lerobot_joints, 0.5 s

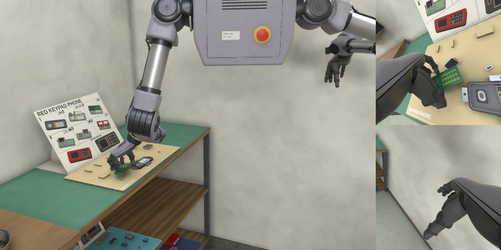R joints -13 72 124 45 -58 39, 456 -444 344, 0 0 -100, 100 0 0, 96, tips 15 -12 123, 26 105 124, 5 106 125, -16 106 122, -40 102 103. L joints -23 14 92 -23 -79 110, 223 464 28, -1 -1 -100, 16 -99 1, 24, tips 15 -20 109, 23 -73 110, 5 -44 67, -11 -41 59, -27 -37 54. Torso joints 675. Base. Camera -1131 97 648, 95 6 -30, 6 -100 -2
{"right_j1.pos": -13.4, "right_j2.pos": 71.6, "right_j3.pos": 123.9, "right_j4.pos": 45.3, "right_j5.pos": -58.1, "right_j6.pos": 38.5, "right_grip.pos": 100, "right_thumb_x.pos": 15.0, "right_thumb_y.pos": -12.0, "right_thumb_z.pos": 123.1, "right_index_x.pos": 25.9, "right_index_y.pos": 105.4, "right_index_z.pos": 124.4, "right_middle_x.pos": 5.0, "right_middle_y.pos": 106.3, "right_middle_z.pos": 125.3, "right_ring_x.pos": -16.1, "right_ring_y.pos": 106.2, "right_ring_z.pos": 121.7, "right_little_x.pos": -39.7, "right_little_y.pos": 102.0, "right_little_z.pos": 103.2, "left_j1.pos": -23.4, "left_j2.pos": 14.0, "left_j3.pos": 92.2, "left_j4.pos": -22.8, "left_j5.pos": -79.1, "left_j6.pos": 109.8, "left_grip.pos": 25, "left_thumb_x.pos": 15.0, "left_thumb_y.pos": -19.7, "left_thumb_z.pos": 108.8, "left_index_x.pos": 23.3, "left_index_y.pos": -72.9, "left_index_z.pos": 110.0, "left_middle_x.pos": 5.0, "left_middle_y.pos": -43.7, "left_middle_z.pos": 67.0, "left_ring_x.pos": -11.5, "left_ring_y.pos": -40.5, "left_ring_z.pos": 59.0, "left_little_x.pos": -27.1, "left_little_y.pos": -37.4, "left_little_z.pos": 54.1, "t1.pos": 674.6, "forward.pos": 0.0, "left.pos": 0.0, "turn_left.pos": 0.0}

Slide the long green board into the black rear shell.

{"right_j1.pos": -13.5, "right_j2.pos": 71.7, "right_j3.pos": 123.9, "right_j4.pos": 45.4, "right_j5.pos": -58.1, "right_j6.pos": 38.5, "right_grip.pos": 100, "right_thumb_x.pos": 15.0, "right_thumb_y.pos": -12.0, "right_thumb_z.pos": 123.1, "right_index_x.pos": 25.9, "right_index_y.pos": 105.4, "right_index_z.pos": 124.4, "right_middle_x.pos": 5.0, "right_middle_y.pos": 106.3, "right_middle_z.pos": 125.3, "right_ring_x.pos": -16.1, "right_ring_y.pos": 106.2, "right_ring_z.pos": 121.8, "right_little_x.pos": -39.7, "right_little_y.pos": 102.0, "right_little_z.pos": 103.2, "left_j1.pos": -15.0, "left_j2.pos": 5.9, "left_j3.pos": 86.8, "left_j4.pos": -33.3, "left_j5.pos": -69.5, "left_j6.pos": 93.2, "left_grip.pos": 9, "left_thumb_x.pos": 15.6, "left_thumb_y.pos": -24.7, "left_thumb_z.pos": 107.7, "left_index_x.pos": 22.3, "left_index_y.pos": -68.1, "left_index_z.pos": 108.6, "left_middle_x.pos": 5.0, "left_middle_y.pos": -44.6, "left_middle_z.pos": 64.5, "left_ring_x.pos": -11.6, "left_ring_y.pos": -42.2, "left_ring_z.pos": 56.8, "left_little_x.pos": -27.3, "left_little_y.pos": -39.1, "left_little_z.pos": 52.0, "t1.pos": 674.7, "forward.pos": 0.0, "left.pos": 0.0, "turn_left.pos": 0.0}
